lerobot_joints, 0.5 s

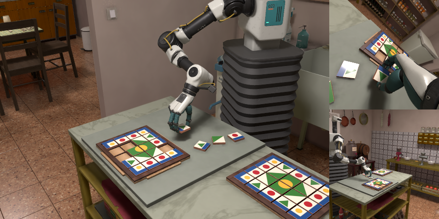R joints -32 54 118 7 -76 93, 298 -485 81, 0 0 -100, 49 -87 -1, 46, tips 15 16 124, 24 77 125, 6 77 125, -10 43 56, -22 42 51. Torso joints 441. Base. Camera 1455 -749 751, -88 15 -45, 18 98 -3
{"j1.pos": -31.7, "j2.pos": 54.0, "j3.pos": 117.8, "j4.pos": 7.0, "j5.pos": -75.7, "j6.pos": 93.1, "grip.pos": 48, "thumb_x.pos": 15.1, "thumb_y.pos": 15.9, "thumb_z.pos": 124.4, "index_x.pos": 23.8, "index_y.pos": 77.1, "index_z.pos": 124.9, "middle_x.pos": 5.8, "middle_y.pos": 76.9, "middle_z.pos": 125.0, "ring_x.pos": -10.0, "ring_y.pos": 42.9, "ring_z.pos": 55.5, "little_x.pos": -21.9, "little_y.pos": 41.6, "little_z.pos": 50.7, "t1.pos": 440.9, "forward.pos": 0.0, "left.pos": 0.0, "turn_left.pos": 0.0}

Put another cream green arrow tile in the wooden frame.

{"j1.pos": -25.5, "j2.pos": 63.3, "j3.pos": 98.3, "j4.pos": 19.8, "j5.pos": -62.4, "j6.pos": 89.3, "grip.pos": 33, "thumb_x.pos": 15.3, "thumb_y.pos": 28.3, "thumb_z.pos": 123.3, "index_x.pos": 23.2, "index_y.pos": 71.3, "index_z.pos": 124.2, "middle_x.pos": 6.4, "middle_y.pos": 70.9, "middle_z.pos": 124.3, "ring_x.pos": -10.1, "ring_y.pos": 42.7, "ring_z.pos": 55.6, "little_x.pos": -21.2, "little_y.pos": 40.7, "little_z.pos": 51.5, "t1.pos": 440.9, "forward.pos": 0.0, "left.pos": 0.0, "turn_left.pos": 0.0}
